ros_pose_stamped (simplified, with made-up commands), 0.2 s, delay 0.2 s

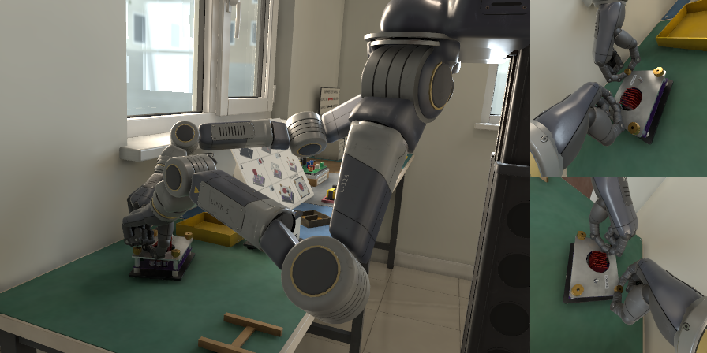R 584 126 42, 0 0 -100, 16 99 0, 2, tips 19 35 106, 18 59 108, 7 45 70, -10 42 62, -22 40 56. L 522 213 38, 11 -3 -99, -94 33 -12, 0, tips 17 -41 104, 20 -51 106, 7 -45 63, -10 -43 56, -22 -42 51. Base. Camera 6 882 386, 38 -90 -21, -92 -40 5
right_pose: {position: {x: 0.5837, y: 0.1263, z: 0.0420}, orientation: {x: -0.082, y: -0.997, z: 0.001, w: 0.001}}
right_gripper: {position: 0.0024}
right_thumb: {thumb_x: 0.0185, thumb_y: 0.0345, thumb_z: 0.1057}
right_index: {index_x: 0.0182, index_y: 0.0589, index_z: 0.1077}
right_middle: {middle_x: 0.0068, middle_y: 0.0449, middle_z: 0.0696}
right_ring: {ring_x: -0.0095, ring_y: 0.0415, ring_z: 0.0623}
right_little: {little_x: -0.0218, little_y: 0.0402, little_z: 0.0563}
left_pose: {position: {x: 0.5216, y: 0.2128, z: 0.0378}, orientation: {x: -0.577, y: 0.815, z: -0.046, w: 0.035}}
left_gripper: {position: 0.0000}
left_thumb: {thumb_x: 0.0167, thumb_y: -0.0411, thumb_z: 0.1036}
left_index: {index_x: 0.0196, index_y: -0.0512, index_z: 0.1057}
left_middle: {middle_x: 0.0066, middle_y: -0.0452, middle_z: 0.0627}
left_ring: {ring_x: -0.0101, ring_y: -0.0427, ring_z: 0.0560}
left_little: {little_x: -0.0220, little_y: -0.0421, little_z: 0.0507}
base: {forward: 0.0000, left: 0.0000, turn_left: 0.000}

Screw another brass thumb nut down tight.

right_pose: {position: {x: 0.5842, y: 0.1266, z: 0.0411}, orientation: {x: -0.082, y: -0.997, z: 0.001, w: 0.001}}
right_gripper: {position: 0.0067}
right_thumb: {thumb_x: 0.0156, thumb_y: 0.0322, thumb_z: 0.1051}
right_index: {index_x: 0.0209, index_y: 0.0631, index_z: 0.1070}
right_middle: {middle_x: 0.0067, middle_y: 0.0448, middle_z: 0.0697}
right_ring: {ring_x: -0.0095, ring_y: 0.0415, ring_z: 0.0620}
right_little: {little_x: -0.0216, little_y: 0.0402, little_z: 0.0564}
left_pose: {position: {x: 0.5202, y: 0.2147, z: 0.0243}, orientation: {x: -0.578, y: 0.815, z: -0.037, w: 0.030}}
left_thumb: {thumb_x: 0.0181, thumb_y: -0.0459, thumb_z: 0.1037}
left_index: {index_x: 0.0206, index_y: -0.0451, index_z: 0.1040}
left_middle: {middle_x: 0.0066, middle_y: -0.0448, middle_z: 0.0634}
left_ring: {ring_x: -0.0104, ring_y: -0.0426, ring_z: 0.0561}
left_little: {little_x: -0.0217, little_y: -0.0421, little_z: 0.0505}
base: {forward: 0.0001, left: 0.0000, turn_left: 0.000}
